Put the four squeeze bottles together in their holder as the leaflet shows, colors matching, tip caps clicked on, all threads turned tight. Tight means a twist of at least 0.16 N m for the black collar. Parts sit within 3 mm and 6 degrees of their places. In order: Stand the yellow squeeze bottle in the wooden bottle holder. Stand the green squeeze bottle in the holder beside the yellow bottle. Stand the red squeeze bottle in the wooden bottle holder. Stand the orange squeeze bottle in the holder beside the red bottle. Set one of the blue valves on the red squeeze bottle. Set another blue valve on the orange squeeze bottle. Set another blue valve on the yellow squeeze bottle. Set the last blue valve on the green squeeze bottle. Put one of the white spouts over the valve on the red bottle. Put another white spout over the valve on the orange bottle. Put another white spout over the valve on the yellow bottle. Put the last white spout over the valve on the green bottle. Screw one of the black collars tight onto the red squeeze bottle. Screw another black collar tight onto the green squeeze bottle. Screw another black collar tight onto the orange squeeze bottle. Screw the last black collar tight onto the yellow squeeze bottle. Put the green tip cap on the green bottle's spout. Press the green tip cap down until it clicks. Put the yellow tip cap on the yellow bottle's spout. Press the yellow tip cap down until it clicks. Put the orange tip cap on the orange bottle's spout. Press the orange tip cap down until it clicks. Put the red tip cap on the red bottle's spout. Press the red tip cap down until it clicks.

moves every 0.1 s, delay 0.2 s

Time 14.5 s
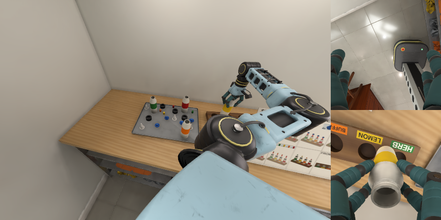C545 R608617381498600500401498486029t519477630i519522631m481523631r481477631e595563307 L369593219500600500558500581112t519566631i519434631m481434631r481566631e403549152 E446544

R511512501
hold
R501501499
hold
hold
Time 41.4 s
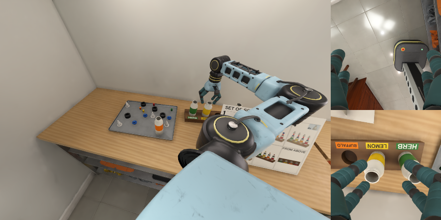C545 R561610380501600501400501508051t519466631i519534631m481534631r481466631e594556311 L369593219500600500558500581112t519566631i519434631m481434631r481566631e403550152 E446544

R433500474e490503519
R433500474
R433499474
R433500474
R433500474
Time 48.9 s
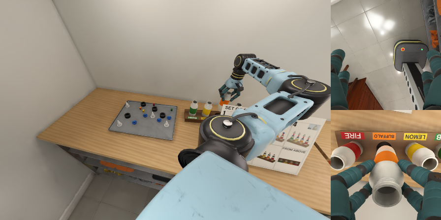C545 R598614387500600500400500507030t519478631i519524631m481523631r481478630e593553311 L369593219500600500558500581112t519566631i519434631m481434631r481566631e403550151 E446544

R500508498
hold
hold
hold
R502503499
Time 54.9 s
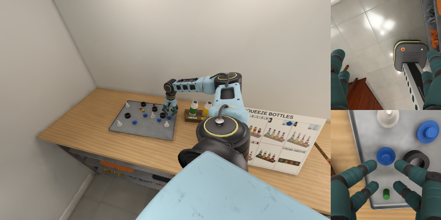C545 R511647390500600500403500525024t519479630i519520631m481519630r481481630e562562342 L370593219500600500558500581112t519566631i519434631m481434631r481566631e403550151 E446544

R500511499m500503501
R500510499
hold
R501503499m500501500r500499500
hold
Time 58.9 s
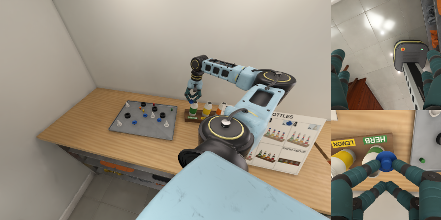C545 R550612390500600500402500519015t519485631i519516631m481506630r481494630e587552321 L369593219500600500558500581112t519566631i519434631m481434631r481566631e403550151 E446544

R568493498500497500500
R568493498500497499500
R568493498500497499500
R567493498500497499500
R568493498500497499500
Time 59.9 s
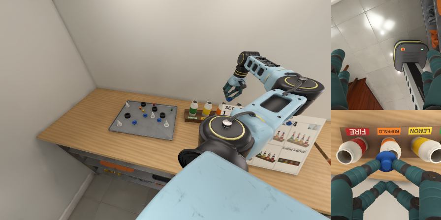C545 R608607389499600500400499510015t519485631i519516631m481506630r481494630e590552316 L369593219500600500558500581112t519566631i519434631m481434631r481566631e403550151 E446544

R528520499
R513517500
R504510500
hold
hold
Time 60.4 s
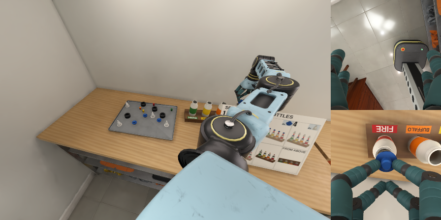C545 R623614389499600500400499507015t519485631i519516631m481506630r481494630e586556322 L369593219500600500558500581112t519566631i519434631m481434631r481566631e403550151 E446544

hold
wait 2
R500501498
R501504497
R501505497
R501506497
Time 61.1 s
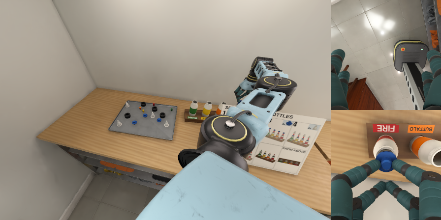C545 R623615389500600500400500507015t519485631i519516631m481506630r481494630e586556322 L369593219500600500558500581112t519566631i519434631m481434631r481566631e403550151 E446544

R500505498
R500506498
R500505499
R500505499
R500503499
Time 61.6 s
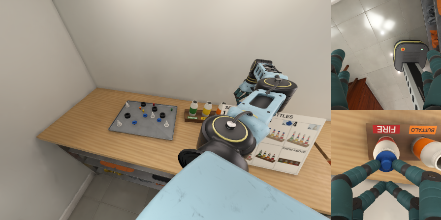C545 R623617389500600500400500507015t519485631i519516631m481506630r481494630e586557322 L369593219500600500558500581112t519566631i519434631m481434631r481566631e403550151 E446544

hold
R500499499
hold
hold
hold
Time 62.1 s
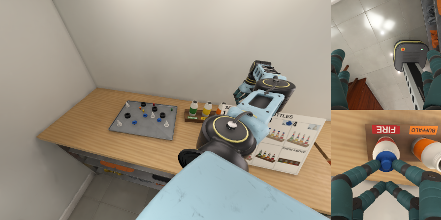C545 R623618389500600500400500507015t519485631i519516631m481506630r481494630e586557322 L369593219500600500558500581112t519566631i519434631m481434631r481566631e403550151 E446544

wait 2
Ri500485494m500490495r500510495
Rt500504498i500491496m500498498r500502498
Rt500498500i500500499m500509501r500491501
R500498498t500494500i500504500m500514501r500486501
R498490498i500505500m500513501r500487501
R493483499500499500500
R476480501500495500500
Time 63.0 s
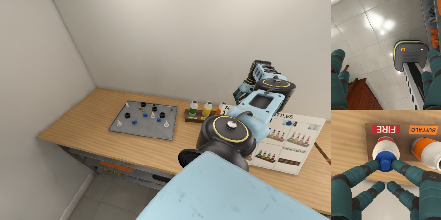C545 R623618389500600500400500507019t519482631i519517631m481514631r481486631e587557321 L369593219500600500558500581112t519566631i519434631m481434631r481566631e403550151 E446544

R457483502500492500500r500498500
R441488503500489500500
R433494503500488500500
R430498503500487500500
R429499503500487501500
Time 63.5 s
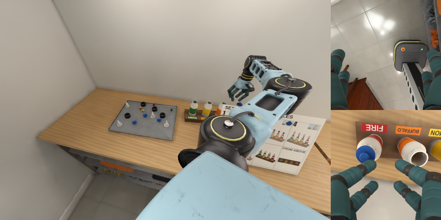C545 R608612390500600500400500498026t519479631i519521631m481520631r481480631e591553316 L369593219500600500558500581112t519566631i519434631m481434631r481566631e403550152 E446544

R429500504500487501500
R429500504500487501500
R429500504500487501500
R429499504500487501500
R429499504500487501500
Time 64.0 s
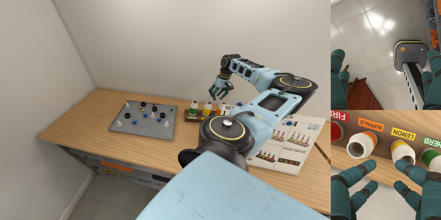C545 R578612393501600500402501479026t519479631i519521631m481520631r481480631e589552318 L369593219500600500558500581112t519566631i519434631m481434631r481566631e403550151 E446544

R430500504500487501500
R430501503500487501500
R430503501500487501500
R430505500500487501500
R431508498500487501500
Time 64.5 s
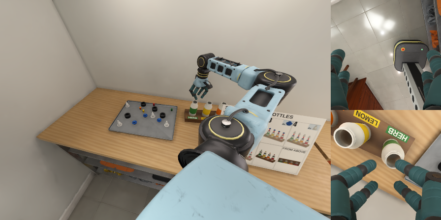C545 R548612395501600500408501461026t519479631i519521631m481520631r481480631e581553328 L369593219500600500558500581112t519566631i519434631m481434631r481566631e403550151 E446544

R432512495500487501500
R433516492500488501500
R435521488500488501500
R437525485500488501500
R441530481500488500500
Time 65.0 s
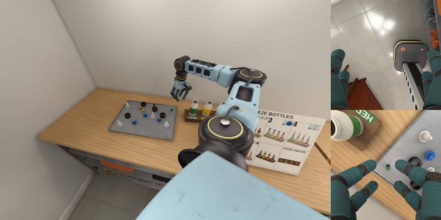C545 R519617394500600500417500445026t519479631i519521631m481520631r481480631e569557338 L370593219500600500558500581112t519566631i519434631m481434631r481566631e403550151 E446544

R444534478501489500500
R449537477501490501500
R455537479500491501500e470511511
R469533485500493501500
R482527491
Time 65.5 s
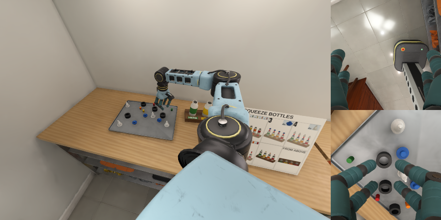C545 R494631386501600500427501432026t519479631i519521631m481520631r481480631e556562344 L370593219500600500558500581112t519566631i519434631m481434631r481566631e404550151 E446544

R494517496
R499508498
hold
hold
hold
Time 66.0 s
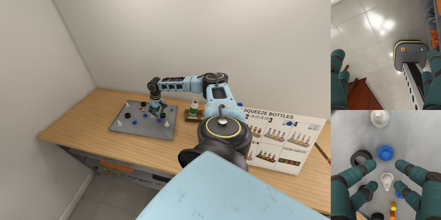C545 R488640383500600500430500428026t519479631i519521631m481520631r481480631e552564346 L370593219500600500558500581112t519566631i519434631m481434631r481566631e404550151 E446544

R500505500
R500513500
R500523500
R500528500
R500526500
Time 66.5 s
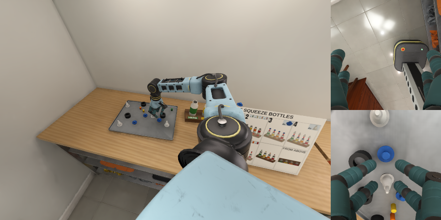C545 R488644383500600500430500428026t519479631i519521631m481520631r481480631e550565346 L370593219500600500558500581112t519566631i519434631m481434631r481566631e404550151 E446544

R501521500
R501512499
hold
R500501499
hold
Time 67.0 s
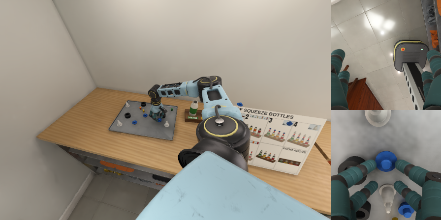C545 R488652384500600500430500428026t519479631i519521631m481520631r481480631e548568346 L370593219500600500558500581112t519566631i519434631m481434631r481566631e404550151 E446544

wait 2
R501499499t500504500i500495500m500496500r500505500
hold
Rt500504500m500496500
Rt500504500i500495500m500496500r500505500
Rt500504500i500495500m500496500r500505500
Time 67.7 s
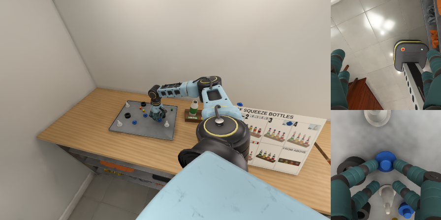C545 R488652384500600500430500428018t519483631i519517631m481517631r481484631e548568346 L370593219500600500558500581112t519566631i519434631m481434631r481566631e404550151 E446544

Rt500504500m500496500
Rt500499500i500501500m500496500r500505500
Ri500500499m500496500r500505500
Rm500496500
Rm500496500r500505500
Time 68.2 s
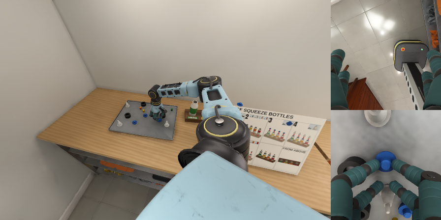C545 R488652384500600500430500428016t519484631i519516631m481512631r481490631e548568346 L370593219500600500558500581112t519566631i519434631m481434631r481566631e404550151 E446544

Rm500496500r500505500
Ri500501500m500496500
Rt500501500i500500501m500499500r500501500
Rt500505499i500494498m500494497r500506497
Rt500508497i500488496m500489494r500512494
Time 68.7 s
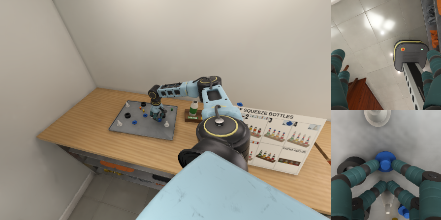C545 R488652384500600500430500428016t519484631i519516631m481508631r481494632e548568346 L370593219500600500558500581112t519566631i519434631m481434631r481566631e404550151 E446544

Rt500510496i500485494m500485493r500515492
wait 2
R501495499
R501487499
R508477498500501500500
R522468497500503500500
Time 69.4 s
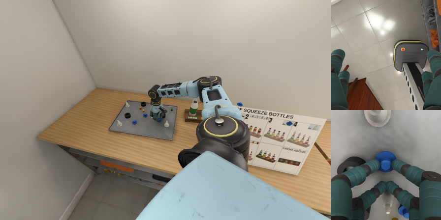C545 R488651384500600500430500428015t519484631i519516631m481506631r481495631e549567346 L370593219500600500558500581112t519566631i519434631m481434631r481566631e404550151 E446544

R537464494500505500500
R548462492500506500500
R553462491500507500500
R556463490499508500500
R556463491499508500500
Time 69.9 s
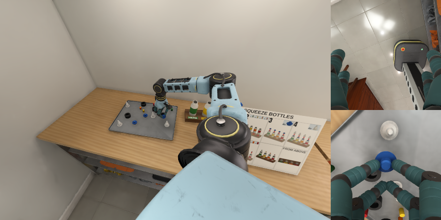C545 R500638382500600501426500432015t519484631i519516631m481506631r481495631e564560341 L370593219500600500558500581112t519566631i519434631m481434631r481566631e404550151 E446544

R557464491499508500500
R558465493499507500500e538486467
R559467494499508499500e535491466
R560470496499508499500e531491465
R561473498499508500500e527492466
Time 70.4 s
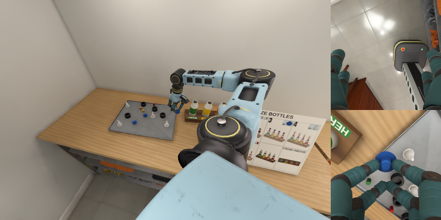C545 R523622379499600501419500441015t519484631i519516631m481506631r481495631e582553327 L370593219500600500558500581112t519566631i519434631m481434631r481566631e403550151 E446544

R563476501499508500500e522493469
R564479504500509500500
R565483507500509499500
R565487509500509499500
R565491512500509499500
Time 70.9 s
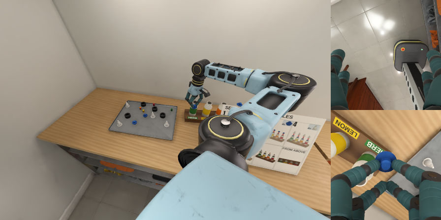C545 R549612379499600500413499451015t519484631i519516631m481506631r481495631e591550314 L369593219500600500558500581112t519566631i519434631m481434631r481566631e403550151 E446544

R565495515500509499500
R564497517500509499500
R564499518500509499500
R562501518501509499500
R559504517501508499500
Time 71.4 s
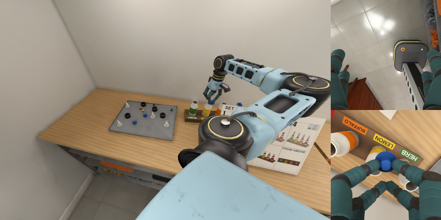C545 R576609385499600500407499463015t519484631i519516631m481506631r481495631e593549311 L369593219500600500558500581112t519566631i519434631m481434631r481566631e403550151 E446544

R548508513501507499500
R531513508
R515514503
hold
hold
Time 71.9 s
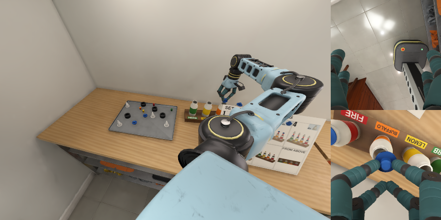C545 R597613391499600500404499473015t519484631i519516631m481506631r481495631e590551315 L369593219500600500558500581112t519566631i519434631m481434631r481566631e403550151 E446544

R501500499
hold
hold
R500500499
R500501499
R500503499
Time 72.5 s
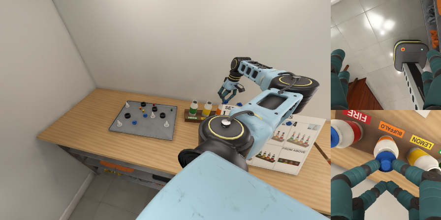C545 R597614391500600500404500473015t519484631i519516631m481506631r481495631e590551315 L369593219500600500558500581112t519566631i519434631m481434631r481566631e403550151 E446544

R500505499
R501506498
R501506498
R501505498
R500505499
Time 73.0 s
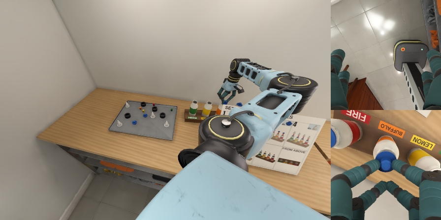C545 R597617391500600500404500473015t519484631i519516631m481506631r481495631e590552316 L369593219500600500558500581112t519566631i519434631m481434631r481566631e403550151 E446544

R500505499
R500504499
hold
hold
hold
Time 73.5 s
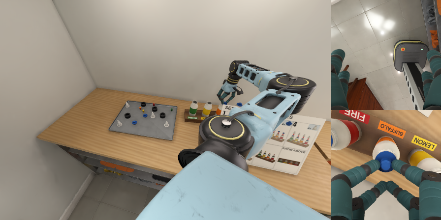C545 R597619392500600500404500473015t519484631i519516631m481506631r481495631e590552316 L369593219500600500558500581112t519566631i519434631m481434631r481566631e403550152 E446544

R501500499m500487493r500513493
Rt500506498i500489496m500493496r500507496
Rt500500499i500498498m500505499r500494499
R500498499t500496500i500504500m500513500r500485500
R498491500t500495500i500505500m500513501r500485501
R493483501500498500500t500495501i500506501
R477480507500494500500t500498501i500503501
R460482513500489500500
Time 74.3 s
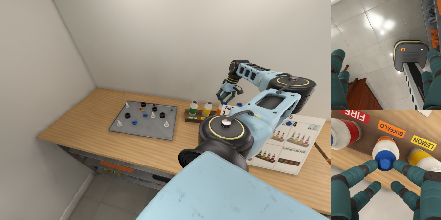C545 R597616392500600500404500472023t519480631i519519631m481518631r481482631e590552316 L369593219500600500558500581112t519566631i519434631m481434631r481566631e403550151 E446544

R445489518500485500500
R437496519500484500500m500501500e485507521
R433502516500483500500
R432504513500483501500
R432506508500482501500
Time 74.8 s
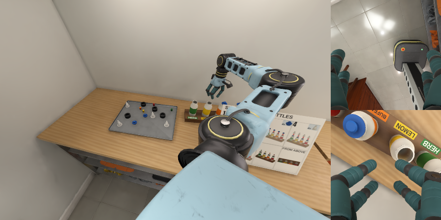C545 R575613399501600500411500454025t519480632i519521631m481520631r481480631e585553323 L369593219500600500558500581112t519566631i519434631m481434631r481566631e403550151 E446544

R432507504500482501500
R431509501501482501500
R431511498501482500500
R431512496500483500500
R432513494500483501500
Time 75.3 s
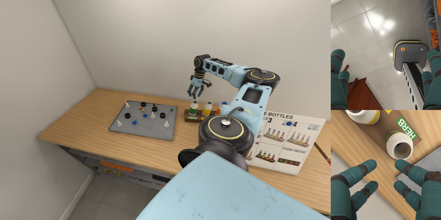C545 R546616402500600500426500432025t519480632i519521631m481520631r481480631e577555332 L369593219500600500558500581112t519566631i519434631m481434631r481566631e403550151 E446544

R432513492500483501500
R433514491500483501500
R433514490500483501500
R433514491500483501500
R432514491500483501500
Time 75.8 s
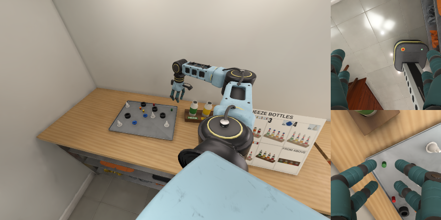C545 R517622399500600500446500416025t519480632i519521631m481520631r481480631e565558340 L370593219500600500558500581112t519566631i519434631m481434631r481566631e403550151 E446544

R432514491500483500500
R432514491501483500500
R433514491501483500500
R433514490501483501500
R434514491500483501500e441508505
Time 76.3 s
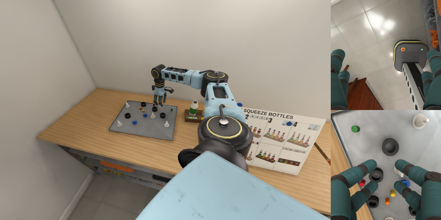C545 R488629396501600500468500405025t519480632i519521631m481520631r481480631e546564347 L370593219500600500558500581112t519566631i519434631m481434631r481566631e404550151 E446544

R436516491500484501500e440509500
R442517493501485501500
R459519494501489500500
R477520496
R492514498
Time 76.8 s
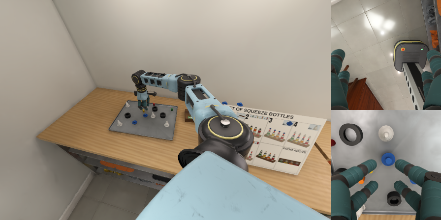C545 R462636393500600499491499400025t519480632i519521631m481520631r481480631e523568347 L370593219500600500558500581112t519566631i519434631m481434631r481566631e404550151 E446544

R499507499
R501502499501500501500
hold
hold
hold
